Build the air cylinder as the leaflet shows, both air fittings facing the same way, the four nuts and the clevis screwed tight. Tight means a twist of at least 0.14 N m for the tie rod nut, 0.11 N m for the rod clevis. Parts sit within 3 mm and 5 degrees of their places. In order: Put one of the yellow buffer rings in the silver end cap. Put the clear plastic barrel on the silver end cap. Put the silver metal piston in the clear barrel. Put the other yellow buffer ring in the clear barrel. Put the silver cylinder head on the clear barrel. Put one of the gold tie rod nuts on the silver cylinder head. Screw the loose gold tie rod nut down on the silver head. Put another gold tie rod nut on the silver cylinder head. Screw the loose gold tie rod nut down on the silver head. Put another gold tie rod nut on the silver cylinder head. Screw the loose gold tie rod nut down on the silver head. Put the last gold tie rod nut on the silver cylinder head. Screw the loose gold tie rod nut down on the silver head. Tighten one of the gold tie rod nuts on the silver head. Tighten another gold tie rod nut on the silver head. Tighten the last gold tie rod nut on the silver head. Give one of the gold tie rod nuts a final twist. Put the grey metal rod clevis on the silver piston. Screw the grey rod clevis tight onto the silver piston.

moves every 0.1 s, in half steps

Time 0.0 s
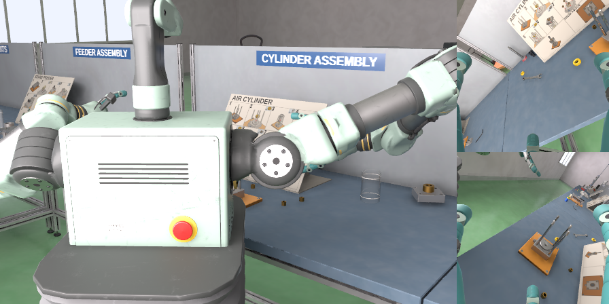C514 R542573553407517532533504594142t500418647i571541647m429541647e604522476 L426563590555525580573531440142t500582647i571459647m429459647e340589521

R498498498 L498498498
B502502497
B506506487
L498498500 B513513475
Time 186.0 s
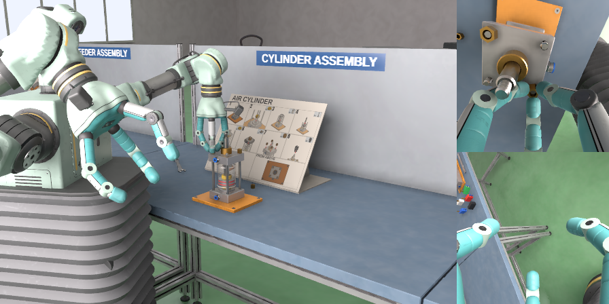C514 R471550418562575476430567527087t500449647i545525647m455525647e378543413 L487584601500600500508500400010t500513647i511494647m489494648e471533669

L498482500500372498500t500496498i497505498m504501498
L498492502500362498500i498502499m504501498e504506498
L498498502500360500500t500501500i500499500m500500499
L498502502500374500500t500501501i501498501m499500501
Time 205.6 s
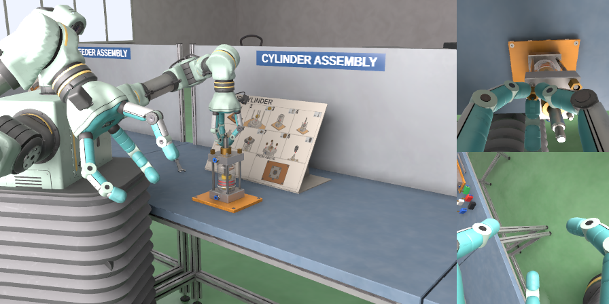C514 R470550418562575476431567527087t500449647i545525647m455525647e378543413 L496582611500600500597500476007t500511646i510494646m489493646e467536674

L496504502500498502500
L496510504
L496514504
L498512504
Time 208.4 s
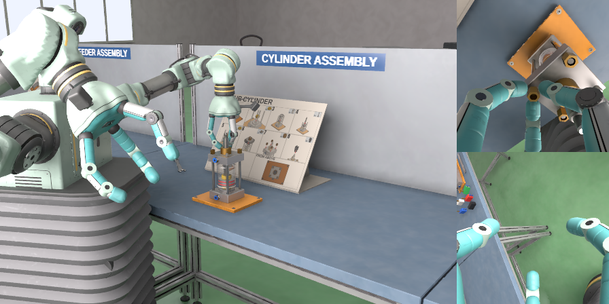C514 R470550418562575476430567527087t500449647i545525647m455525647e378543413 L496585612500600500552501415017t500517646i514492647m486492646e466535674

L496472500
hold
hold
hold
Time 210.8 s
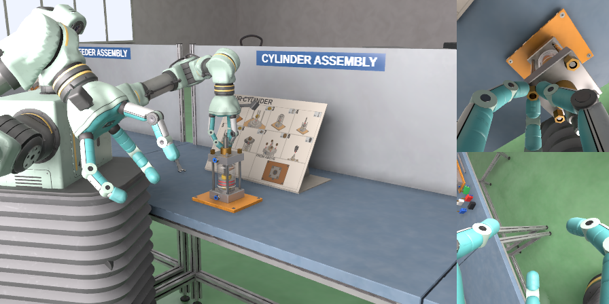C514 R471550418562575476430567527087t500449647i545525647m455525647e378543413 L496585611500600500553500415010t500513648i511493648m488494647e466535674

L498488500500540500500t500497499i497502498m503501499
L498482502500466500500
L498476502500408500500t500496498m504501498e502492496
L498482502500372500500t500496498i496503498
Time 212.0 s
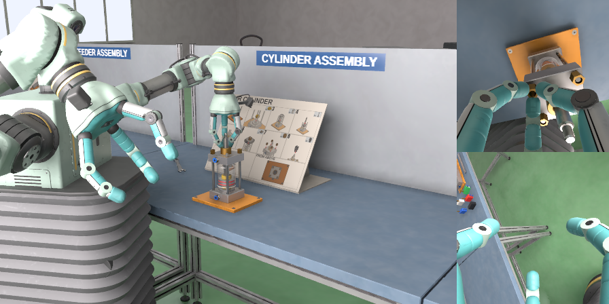C514 R470550418562575476431567527087t500449647i545525647m455525647e378543413 L496584611500600500583500444010t500513647i511493648m489494647e467536674

L498506502500636500500
L498494502500596500500t500498500i498503499m502501499
L496488502500540500500t500497499i497503498m503501499
L498480502500466500500e500490496
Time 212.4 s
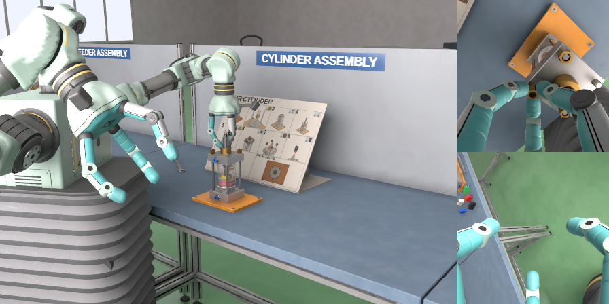C514 R470550418562575476430567527087t500449647i545525647m455525647e378543413 L496584611500600500546500411011t500513648i512493648m488494648e466535674

L498476502500408500500t500496498i496503498m504501498e500490496
L498482500500372500500i496503498
L498492500500360500500i498502499
L498498502500358500500t500501500i501500500m499500500
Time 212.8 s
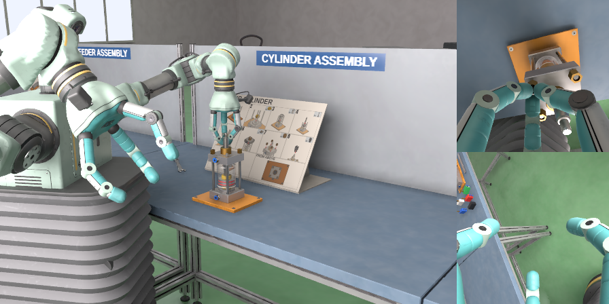C514 R470550418562575476431567527087t500449647i545525647m455525647e378543413 L496582611500600500594500466003t500510646i508496646m492495646e466534674

L498502502500374500500i501499501
L498512502500456498500
L498522502500548500500
L498518502500614500500
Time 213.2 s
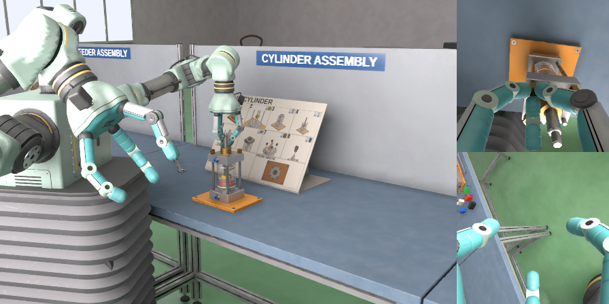C514 R470549418562575476431567527087t500449647i545525647m455525647e378543413 L496583611500600500599500483006t500512646i509494647m490495646e467537674

L498514502500636500500m500500501
L498512502500642500500
L498510502500636502500i499501499
L498498502500596500500
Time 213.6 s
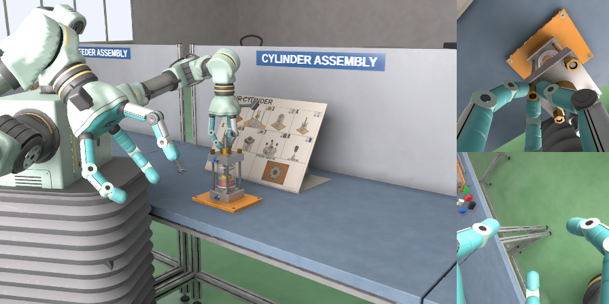C514 R471550418562575476430566527087t500449647i545525647m455525647e378543413 L496585611500600500554500416010t500513647i511493648m488494648e466535674

L498488502500542500500t500497499i498502498m503500499
L498480502500466500500i497503498
L498476500500408500500t500496499m504501498
L498482500500372500500t500496499e504498496
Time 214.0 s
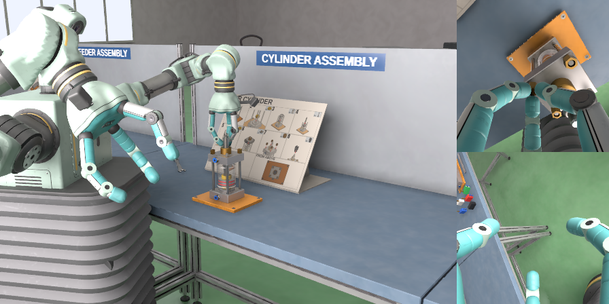C514 R470550418562575476431567527087t500449647i545525647m455525647e378543413 L496582611500600500564500423007t500511647i510494646m490494647e466534674

L498492500500362500500i499501500m502501499
L498498502500360500500t500501500i500499501m499500500
L498502502500374500500i501499501
L498512502500454500500
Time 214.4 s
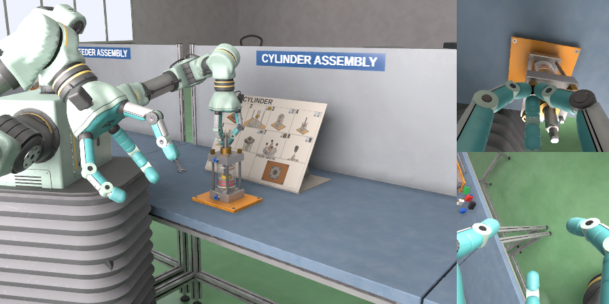C514 R470550418562575476430567527087t500449647i545525647m455525647e378543413 L496582611500600500600500503006t500511646i509495647m491494646e467536674

L498522502500546500500
L498518502500614500500
L498512502500638500500
L498512502500644500500
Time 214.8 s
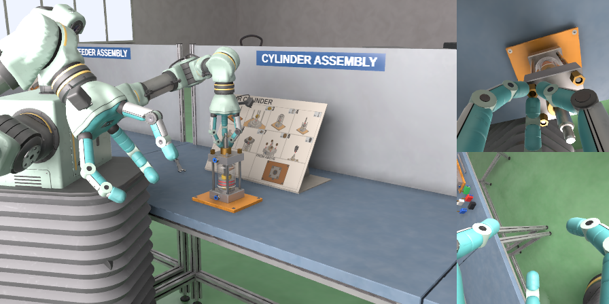C514 R470550418562575476431567527087t500449647i545525647m455525647e378543413 L496584611500600500583500444010t500513647i512493648m489494647e467536674

L498506502500636500500i498502499
L498496502500594500500m502501500
L496488502500540500500t500497499i497503498
L498480502500466500500m503501499
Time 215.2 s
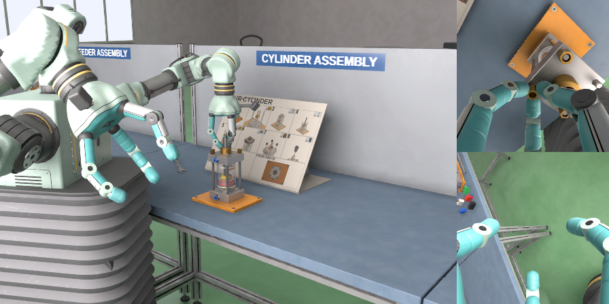C514 R471550418562575476430567527087t500449647i545525647m455525647e378543413 L496584611500600500546500411011t500513647i512493647m488494648e466534674

L498476502500408500500t500496499i496503498m504501499
L498480500500372500500i496503498m504502498e504500496
L498492500500368500500i498501499m502501499e504504498
L498498502500406500500t500501500i501499501m499500500
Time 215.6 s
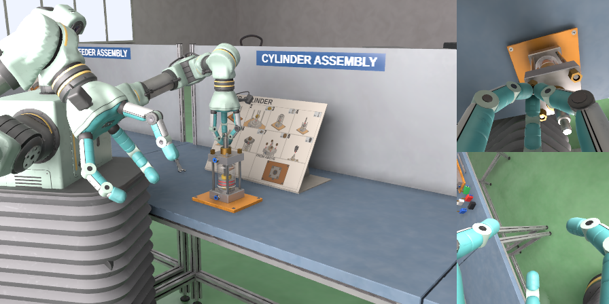C514 R470550418562575476431567527087t500449647i545525647m455525647e378543413 L496582611500600500593500463003t500510646i508496646m492495646e466534674

hold
hold
hold
hold
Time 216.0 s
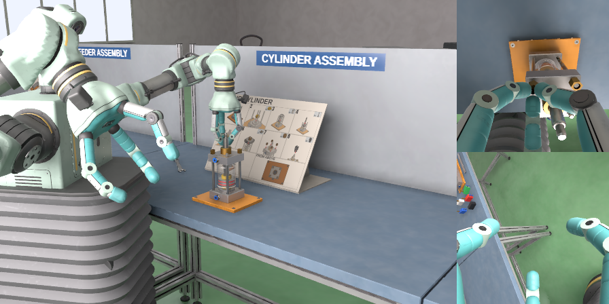C514 R470550418562575476430567527087t500449647i545525647m455525647e378543413 L496582611500600500597500475006t500511647i509495647m491495647e466535674

L498498500500452498500
L498500500500418498500
L498512502500464500500
L498522502500550500500
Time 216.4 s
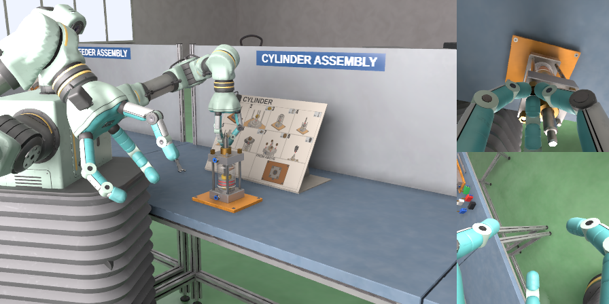C514 R470550418562575476430567527087t500449647i545525647m455525647e378543413 L496582611500600500600500504006t500511647i509495647m491495647e467536674

L498520502500614500500
L498514502500638500500
L498512502500642502500
L498504502500636502500
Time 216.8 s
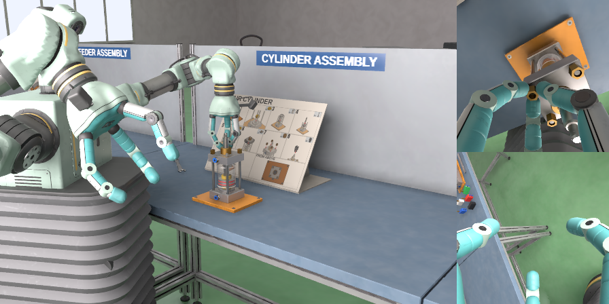C514 R471550418562575476430567527087t500449647i545525647m455525647e378543413 L496585611500600500568500427010t500513647i511493648m489494647e466536674

L498494502500594500500i498503498
L498488502500540500500t500497499i497503498m503501499
L498480502500466498500
L498474502500408498500t500496499i496503498
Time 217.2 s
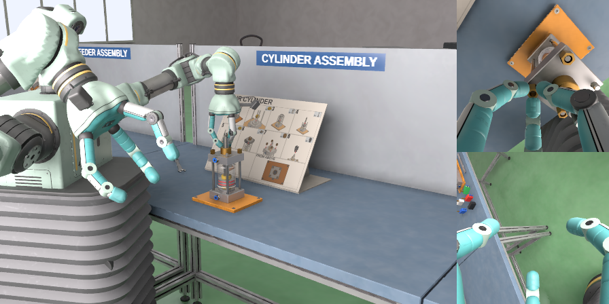C514 R471550418562575476430567527087t500449647i545525647m455525647e378543413 L496583611500600500557500418010t500513647i511494647m489494647e466534674

L498480500500372500500t500496498m504501498
L498492500500362500500t500498499i498501499m502501499e506504496
L498500502500360500500t500501500i501499500m499500500
L498502502500374500500i501499501
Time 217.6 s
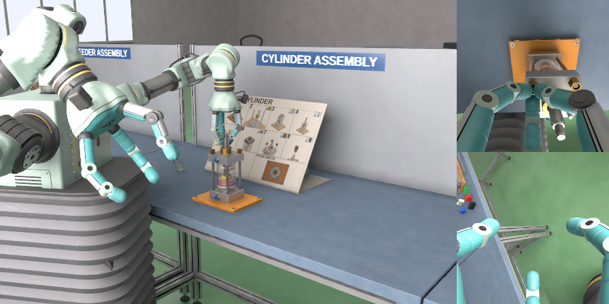C514 R470550418562575476431567527087t500449647i545525647m455525647e378543413 L496582611500600500599500487004t500510646i509495646m491495646e467535674

L498512502500454500500
L498522502500546500500
L498518502500614500500
L498512502500638500500
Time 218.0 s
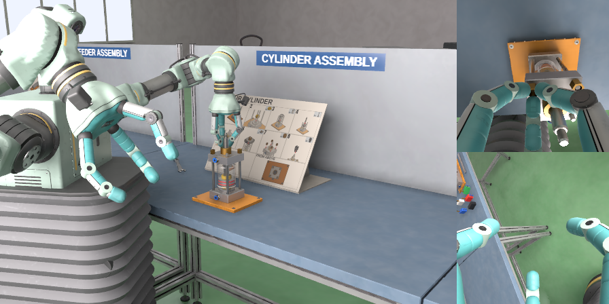C514 R470549418562575476431567527087t500449647i545525647m455525647e378543413 L496584611501600500593499463008t500512646i510493647m489494647e467536674

L498512502500644502500i500501500m501500500
L498508502500636502500
L498498502500594500500i498502499
L496488502500540500500t500497499m503501499
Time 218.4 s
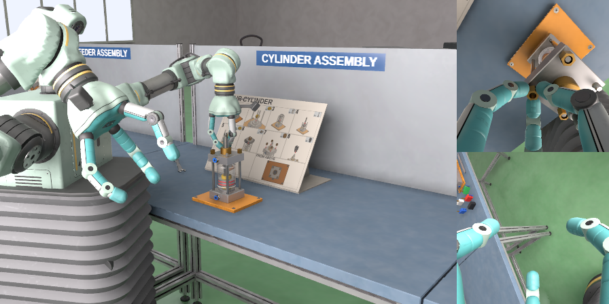C514 R471550418562575476430567527087t500449647i545525647m455525647e378543413 L496585611500600500546500411011t500513647i511493648m488494647e466535674

L498480502500466500500i497503498
L498476500500408500500t500496499m504501499
L498482500500372498500
L498492502500362498500m501500499e504506498
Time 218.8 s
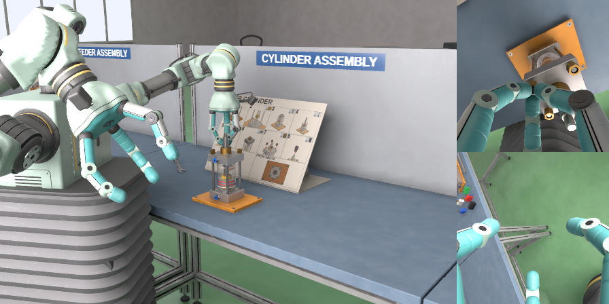C514 R470550418562575476431567527087t500449647i545525647m455525647e378543413 L496582611500600500585500447004t500510646i509495646m492495646e466534674

L498498502500358500500t500501500i500499500m499500500
L498502502500374500500i501499501
L498512502500454500500
L498522502500548500500
